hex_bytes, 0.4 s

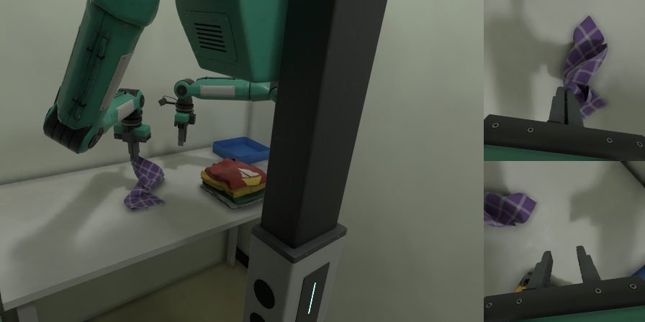R -199 465 1276, -4 100 0, 6 0 100, 37. L -335 476 1096, 1 100 9, 99 0 -15, 2. Base. Camera 603, 3 38 92, 100 -9 0

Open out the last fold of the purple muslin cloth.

8F172C8748058047D7A9872D6A778F7C47FEA71FFF800800800
